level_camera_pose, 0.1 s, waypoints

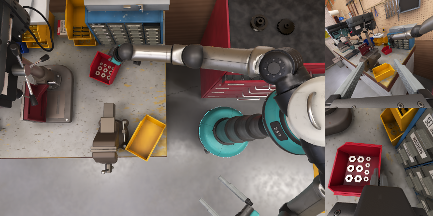R -250 1098 394, -47 86 19, 40 1 92, 2. L 151 760 -151, -71 26 66, 71 20 68, 80. Camera 1140, 0 99 14, 100 0 0
R438775348453586519540501592002 L538690212429526566571520568080

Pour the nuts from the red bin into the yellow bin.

R438768349453586519540501592000
